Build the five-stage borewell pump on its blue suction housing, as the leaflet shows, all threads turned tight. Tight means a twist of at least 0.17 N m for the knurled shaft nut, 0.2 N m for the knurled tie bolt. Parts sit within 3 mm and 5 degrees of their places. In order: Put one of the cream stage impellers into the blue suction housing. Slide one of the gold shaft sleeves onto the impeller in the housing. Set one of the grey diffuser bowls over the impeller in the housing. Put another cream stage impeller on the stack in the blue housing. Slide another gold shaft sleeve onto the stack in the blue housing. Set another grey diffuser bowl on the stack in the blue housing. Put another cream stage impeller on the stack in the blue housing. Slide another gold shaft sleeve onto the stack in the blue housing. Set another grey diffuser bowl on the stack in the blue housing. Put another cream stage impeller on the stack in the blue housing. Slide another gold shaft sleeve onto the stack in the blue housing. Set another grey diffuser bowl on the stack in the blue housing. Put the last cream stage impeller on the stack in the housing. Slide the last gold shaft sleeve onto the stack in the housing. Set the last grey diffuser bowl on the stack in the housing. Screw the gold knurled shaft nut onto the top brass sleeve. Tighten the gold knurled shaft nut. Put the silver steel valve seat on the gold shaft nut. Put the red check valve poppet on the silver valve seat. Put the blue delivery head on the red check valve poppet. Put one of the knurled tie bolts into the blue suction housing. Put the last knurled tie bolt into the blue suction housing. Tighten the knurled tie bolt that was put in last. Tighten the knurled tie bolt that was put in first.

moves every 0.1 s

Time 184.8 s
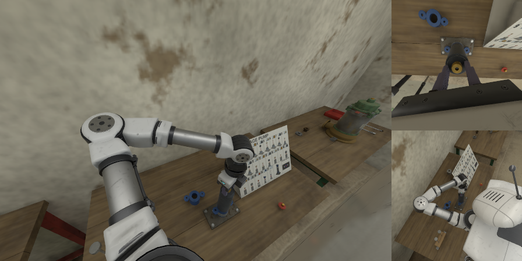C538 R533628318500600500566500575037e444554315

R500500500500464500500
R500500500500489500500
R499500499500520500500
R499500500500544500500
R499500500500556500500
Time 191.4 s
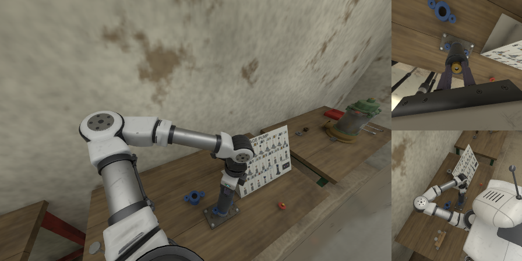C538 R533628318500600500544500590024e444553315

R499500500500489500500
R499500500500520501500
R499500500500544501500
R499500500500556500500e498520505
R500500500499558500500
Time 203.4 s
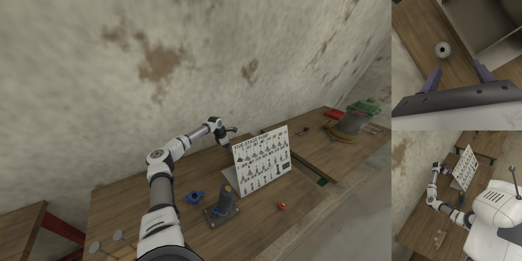C538 R555654403548588506515499401075e467601329

R539525533503483492500
R539524530503484493500
R532520522503487494500
R523514515503491496500
R512507507502495498500
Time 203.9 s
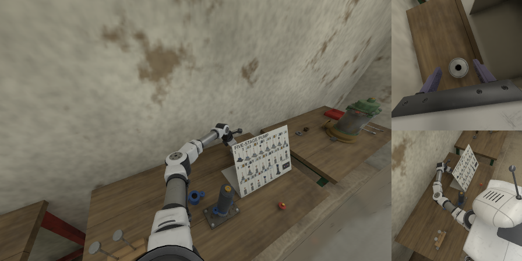C538 R570664415553582520536500407075e483607331

R506502502
hold
R501500500
hold
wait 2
R500507500e503500498
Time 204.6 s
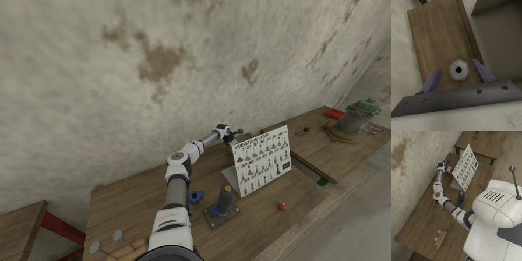C538 R570665415553582521537500407075e484607331

R501514500500500499500
R501520500
R501522499
R500518500
R500514500
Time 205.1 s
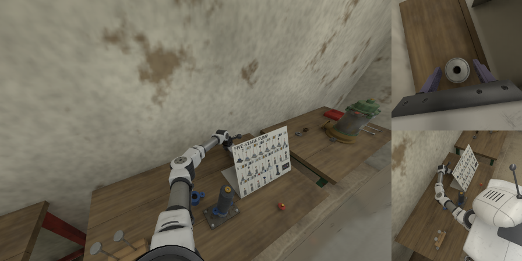C538 R571676415554582521537500407075e487612330

hold
hold
R500500500
R500500500500500500460
R500500500500500500460
R500500500500500500460
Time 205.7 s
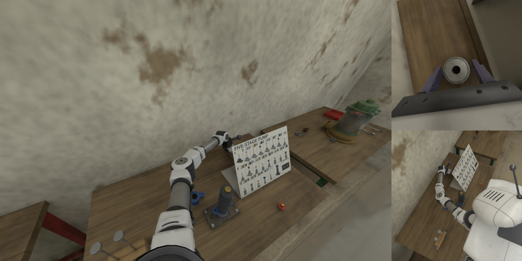C538 R571677415554582521537500407064e488613330

R500500500500500500460
R500500500500500500460
R500500500500500500490
R500500500500500500490
R500500500500500500490
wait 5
R497488498500501500500
R493476495500503500500
R481467486500506500500
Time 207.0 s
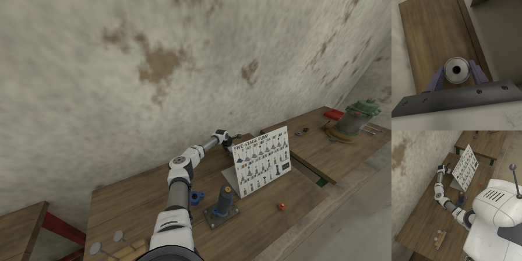C538 R569673414554582520535500406057e485611330

R471466475500509500500
R466466469500510500500
R467467465499510500500
R469469463499509500500
R470469461499507499500
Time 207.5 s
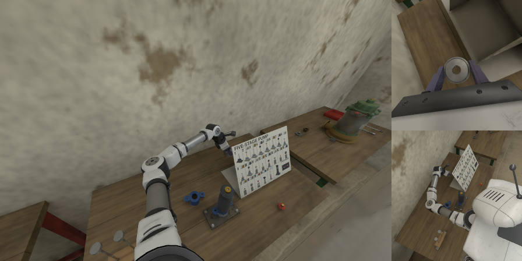C538 R554656399556582512520501402057e460607325

R472469460499506499500
R473469458499506500500
R475470457500505500500
R477470456500505500500
R478470456499505500500
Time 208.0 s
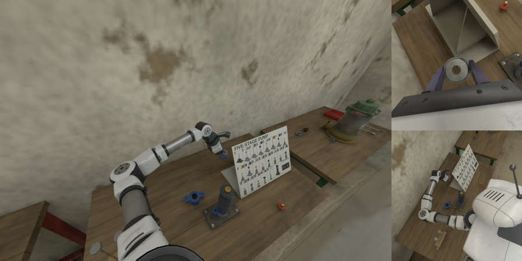C538 R542643380557582508512501401057e439603314

R479470455499505500500
R480471454499504499500
R482471453500504499500e475498475
R483472452499505500500e477496476
R485473451499506500500
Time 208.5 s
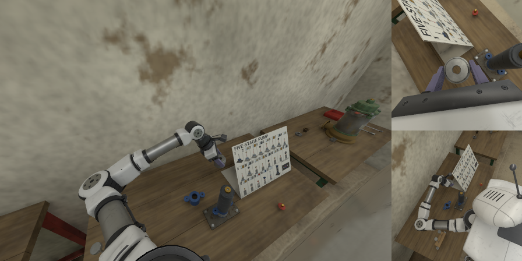C538 R531628354557582503504501400057e426600302

R486475450499506499500
R487477448500506499500
R489481447500508499500
R492486448500509500500
R495493457499509500500
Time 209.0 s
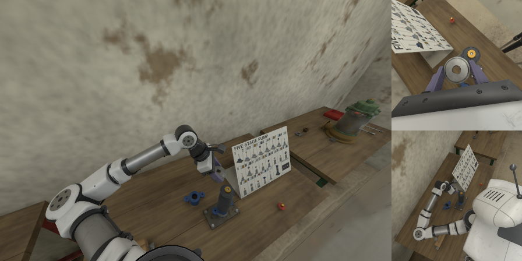C538 R525618328557582496492501400057e416598290

R498499469499507500500
R499501484
R500500494
hold
hold
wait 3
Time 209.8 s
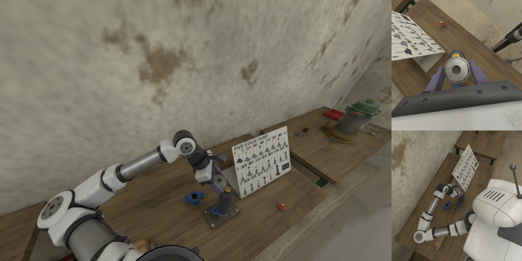C538 R525618320557582492486500401057e415599287

R512499498
R523500497
R527504496
R521507497
R512510498
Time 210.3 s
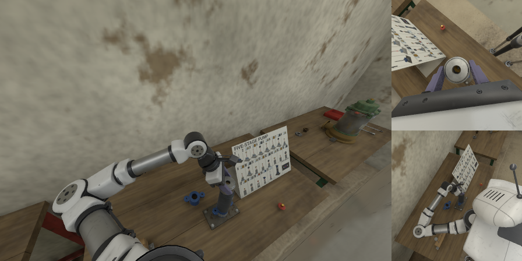C538 R534619319556582492486500401057e419597294

R504511499
R500512500
R499511500
R500507500
hold
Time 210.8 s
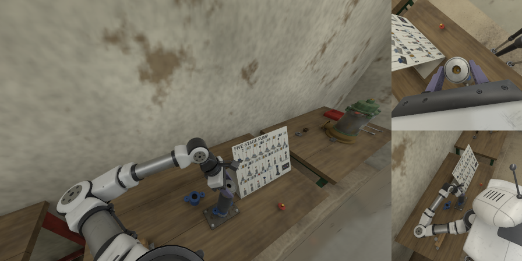C538 R535625318557582492486500401057e419600294

hold
hold
hold
R500501500500501500515
hold
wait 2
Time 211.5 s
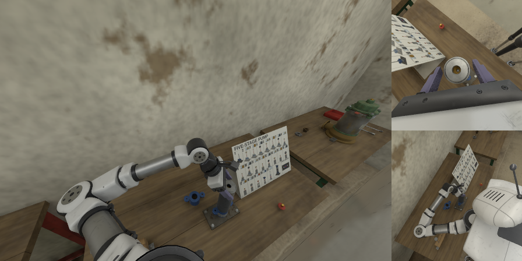C538 R535625318557582492485500401072e419600294

hold
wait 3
R495487501500499500500
R493475502500497500500
R499473505500491500500
R510480507500485500500
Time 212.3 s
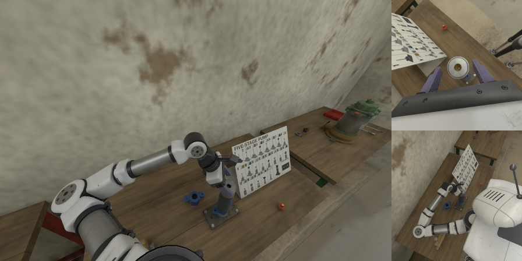C538 R534618319557582495490500400072e418596294

R517486509500481500500
R519491509500479500500
R519495509500479500500
R519498510500480499500e513482517
R519500510500480499500e516486519
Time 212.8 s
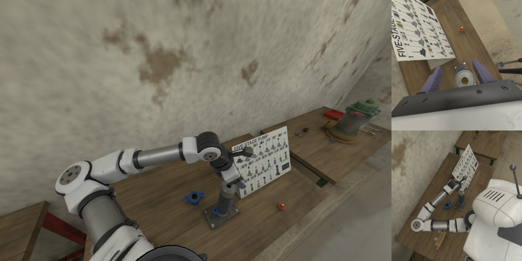C538 R543614324555582514525500403072e423585302

R519502510501479500500
R518504509501479500500
R518504509500479500500
R518506509500479500500
R519507508500479500460
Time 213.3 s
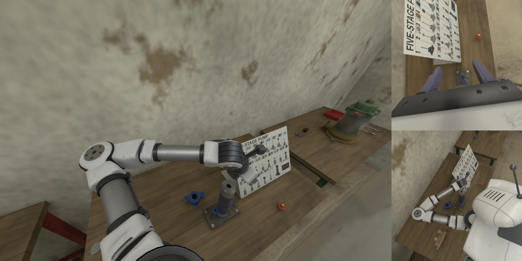C538 R552616329546582533558500418072e435576314

R519508507500479500460
R518509507500480500460
R517510506501480500500
R517511505501479500466
R517511504500479500500
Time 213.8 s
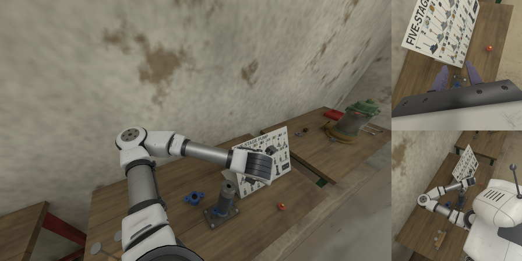C538 R562620332532582548583500444035e455572326

R518512504500480500500
R517513504500480500500
R517513503500479500500
R517513502500479500500
R517515501501480500500
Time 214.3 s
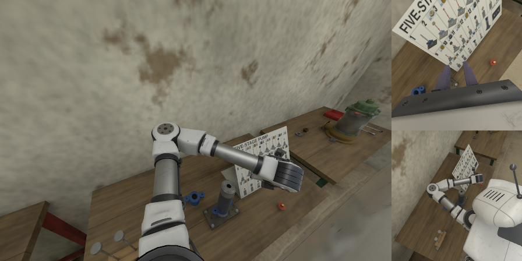C538 R570627334513582556597500478030e479574334

R516516500501480500500e546494503
R516516499500480500500e544482500
R516515499500480500500e545481497
R516516498500480500500e545487495
R516517498500479500500e543492494
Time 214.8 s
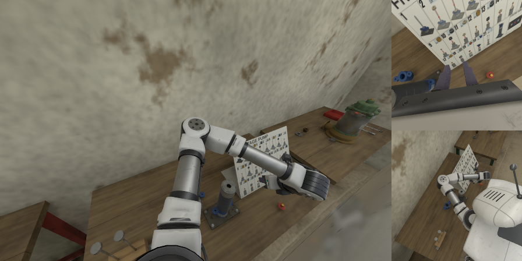C538 R579635334492582557599501513030e501568334

R517518497500479500500e543494492
R517518496500480500500e541499491
R517518495500480499500e538507491
R517519495500480499500e535513491
R517520495500480500500e537509488
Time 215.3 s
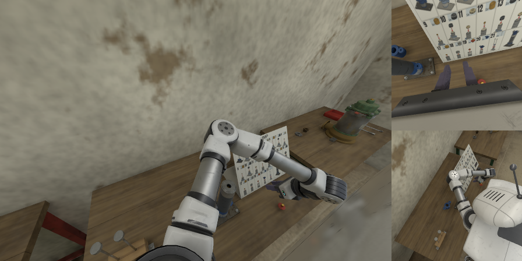C538 R587644332472582550588500548030e522570330

R517521494501480500500e535509487
R518521494501480500500
R518522493500480500500e529519487
R518523493500480499500e531513484
R519523493500480499500e532515482
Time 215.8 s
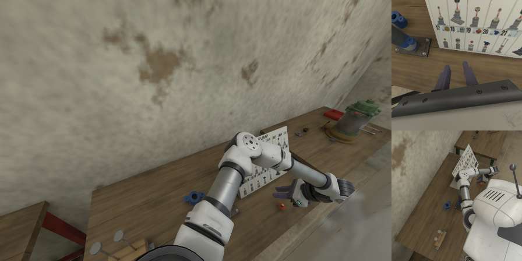C538 R596656328456582537565500576030e539576323

R521523493500480500500
R522524494500481500500
R522524496501482499500
R518520497501485499500
R514514498500489500500
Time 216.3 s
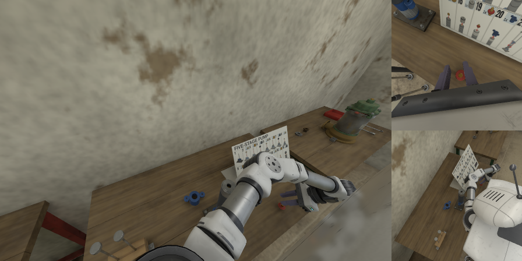C538 R607667326446582521537500593030e553588312

R508507500500494500500
R503503500
hold
hold
hold
